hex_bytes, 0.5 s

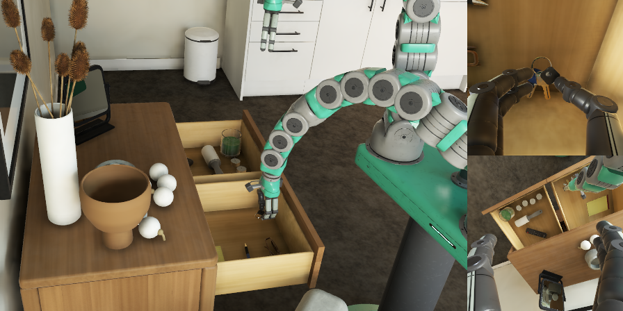R 155 555 1538, 0 100 0, -12 0 -99, 126, tips 0 -75 146, 12 74 147, -12 74 147. L 196 1089 1375, -3 100 7, -32 -7 95, 27, tips 0 21 145, 12 -23 146, -12 -24 147. Camera 1153, 5 54 84, 100 -9 0

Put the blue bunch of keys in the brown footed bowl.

8008008008008008000008008008008008008008008008008908392137FF841829E5F8007CA7E68008327F58008267EE
